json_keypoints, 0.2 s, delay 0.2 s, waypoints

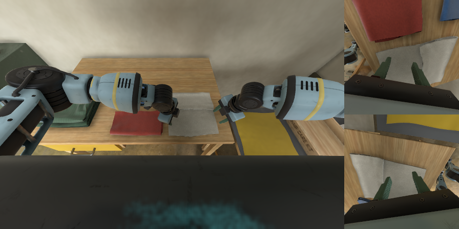R 466 -239 856, 21 16 -96, -90 -36 -26, 56. L 457 1 853, 20 -15 -97, 90 -35 25, 56. Base. Head 0 57. Camera 156 0 1353, 54 0 -84, 0 -100 0
{"right": {"points": [440.8, -257.8, 971.6, 500.2, -225.2, 865.6, 432.3, -252.6, 846.2]}, "left": {"points": [432.5, 19.8, 969.2, 491.1, -11.8, 862.4, 422.6, 14.7, 843.9]}, "base": [0.0, 0.0, 0.000], "head": [0.001, 1.001]}

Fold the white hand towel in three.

{"right": {"points": [421.5, -236.1, 968.3, 474.9, -222.8, 855.2, 401.0, -235.7, 844.2]}, "left": {"points": [410.9, 0.9, 966.2, 464.3, -11.3, 852.9, 390.2, 0.4, 842.1]}, "base": [-0.1, 0.0, 0.000], "head": [-0.001, 0.998]}
